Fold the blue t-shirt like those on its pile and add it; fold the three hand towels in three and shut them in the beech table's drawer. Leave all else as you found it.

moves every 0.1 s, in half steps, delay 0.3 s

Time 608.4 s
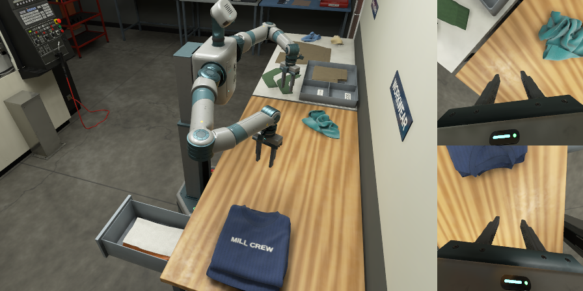C540 R553736504500600500421500562060e483668456 L611736685499600500560500420059e583665764

hold
hold
hold
hold
L503498497500502500500
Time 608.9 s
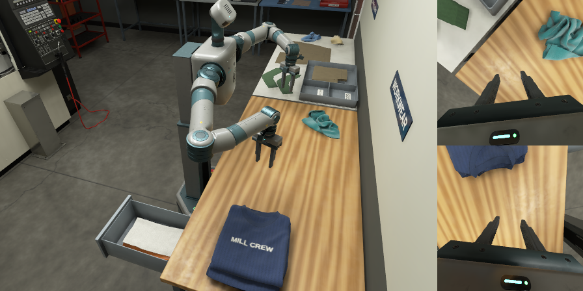C540 R553736504500600500421500562060e483668456 L611736684500600500560500420059e584665764

L508498491500504500500
L520500483500508500500
L529500472500510500500
L542500461500514500500
L550498452500518500500
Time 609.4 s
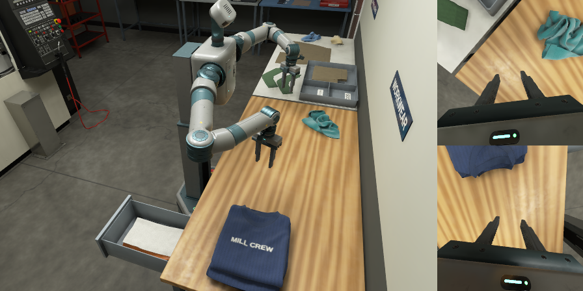C540 R553736504500600500421500562060e483668456 L612736683499600500559501419059e584665764

L556498446499522498500
L559500443499524498503
L559500443499524498500
L559500443499522498500
L557500444499522498500
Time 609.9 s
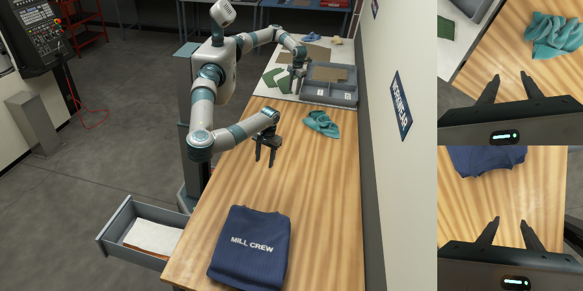C540 R553736504500600500421500562060e483668456 L623736673499600500547501412062e596667753

L557500444499522498500e551500437
L557500442499524498500
L557500442499524498500
L555502442499524498500
L553502443499522498500
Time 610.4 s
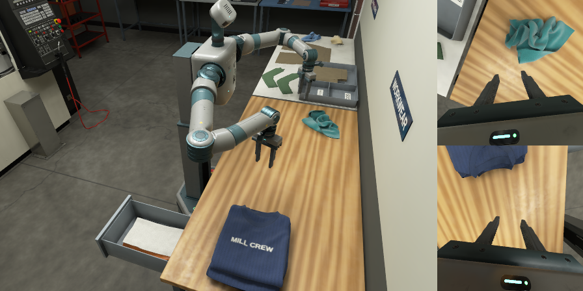C540 R553736504500600500421500562060e482668456 L636737661499600500532500405062e607668741

L553504443499522498500
L552508441499522498500
L552514439499522498500
L552518439499522498500
L551524437499522498500
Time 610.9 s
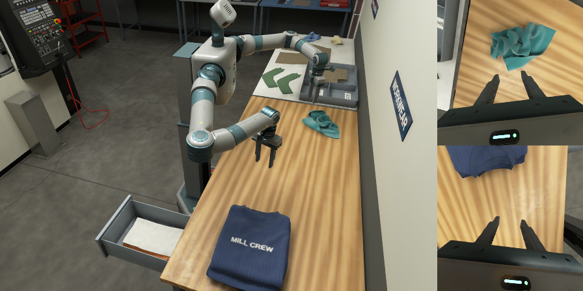C540 R553736503500600500421500562060e482668456 L647738650499600500517500401062e614669730

L551528437499522498500
L549534438499522498500
L550536440499520498500e523512423
L549540442499520498500
L547540443499522498500
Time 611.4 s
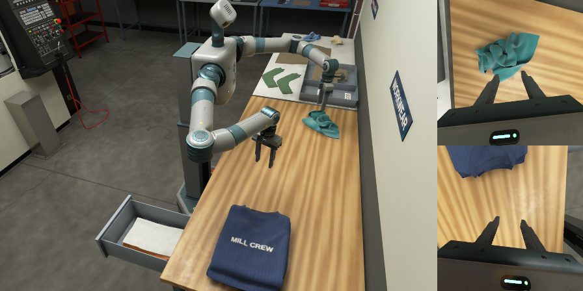C540 R553736503500600500421500562060e482668456 L658743636500600500501500400062e621672715

L543544446499522498500
L542546449499522498500
L540546455499520498500
L538548460499518498500
L534552464501516497500
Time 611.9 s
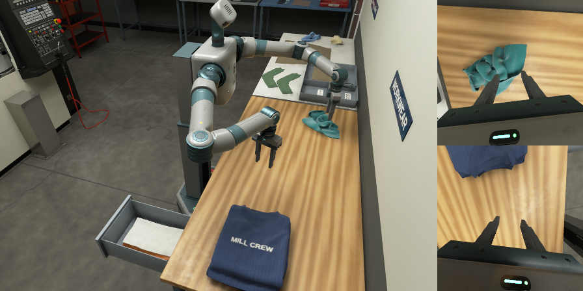C540 R553736503500600500421500562060e482668456 L668751624499600500485500401062e626675699

L534558468503512497500
L531564471503510497500
L527568474503510497500
L523562480503508497500
L518552484503508497500
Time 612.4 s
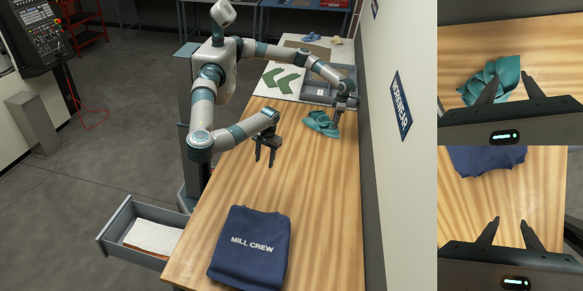C540 R553736503500600500421500562060e482668456 L676763615500600502473501404062e627681684

L511538490
L509524495
L504512501
hold
hold
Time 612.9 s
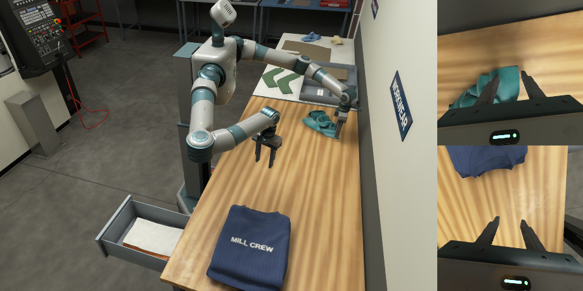C540 R553736503500600500421500562060e482668456 L681775611501600504468504405062e625687671

hold
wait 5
L499504504
L501514504502502499500
L501522504
L501524502
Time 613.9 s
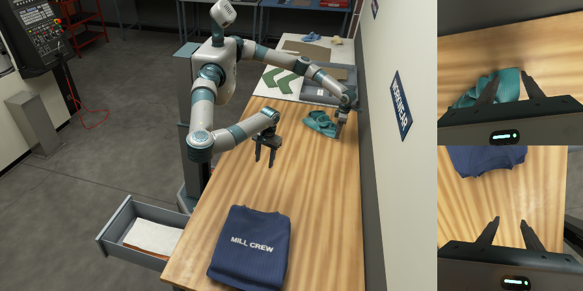C540 R553736503500600500421500562060e482668456 L681776611501600504468504405062e625688670

L501520504
L499516504
L499514504
L499510504
hold
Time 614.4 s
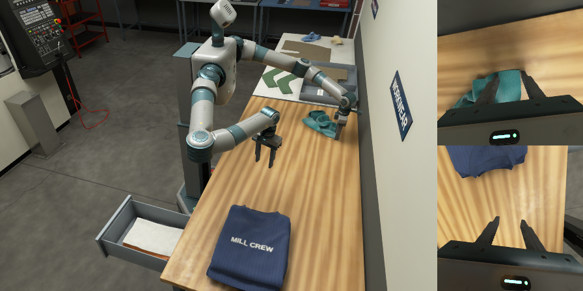C540 R553736503500600500421500562060e482668456 L682780611501600505467505406062e624690668

L499508504
hold
L499506504
hold
L499504504
L499504504499498498492
hold
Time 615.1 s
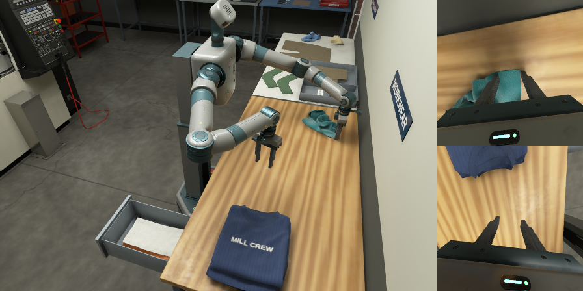C540 R553736503500600500421500562060e483668456 L682780611501600504467505406062e624690668

L499506503500500500493
L499506503502500499500
L496506501502500499495
hold
L497506503500500500494
hold
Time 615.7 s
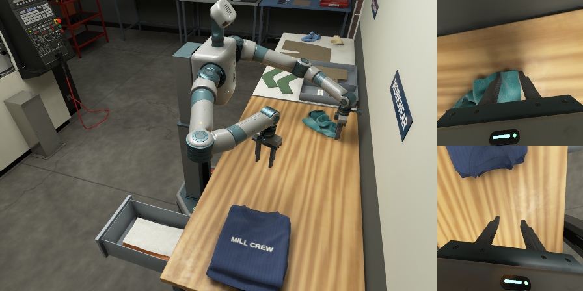C540 R553736503500600500421500562060e482668456 L682780611502600505468505406050e624690668

L497506505500500500494
L497504505502500499500
L497506503502500499495
hold
L496506501502500499494
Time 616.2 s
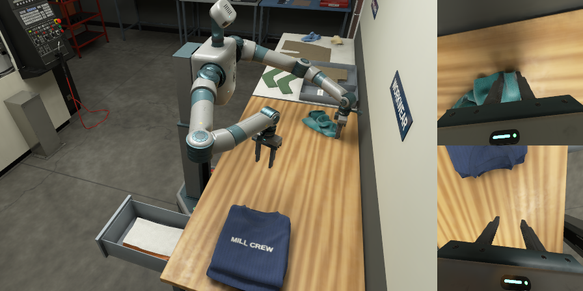C540 R553736503500600500421500562060e482668456 L682780611502600506468506406035e624690668

hold
L496506501502500499494
hold
L496506501500500500495
hold
